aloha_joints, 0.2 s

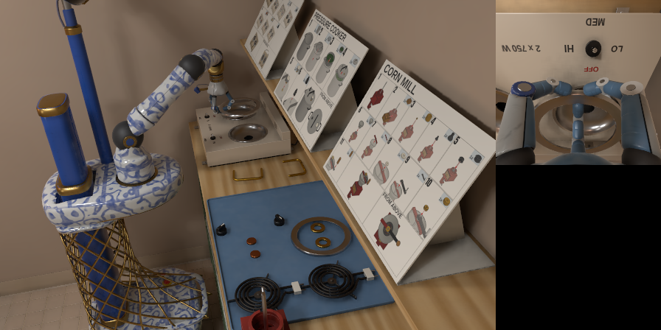R joints -9 51 61 83 -44 73 13, 435 370 104, -2 0 -100, 50 87 -1, 23, tips 0 -19 131, 15 8 131, -19 11 131. Torso joints 550. Base. Camera 257 -1659 1034, 12 85 -52, 98 -18 -8
[-0.155, 0.894, 1.058, 1.440, -0.774, 1.277, 0.230, 0.16, 0.000, -0.019, 0.131, 0.015, 0.008, 0.131, -0.019, 0.011, 0.131, 0.550, 0.000, 0.000, 0.000]

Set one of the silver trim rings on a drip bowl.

[-0.213, 0.923, 1.044, 1.375, -0.788, 1.291, 0.240, 0.05, 0.000, -0.017, 0.130, 0.009, 0.011, 0.128, -0.008, 0.005, 0.125, 0.552, 0.000, 0.000, 0.000]
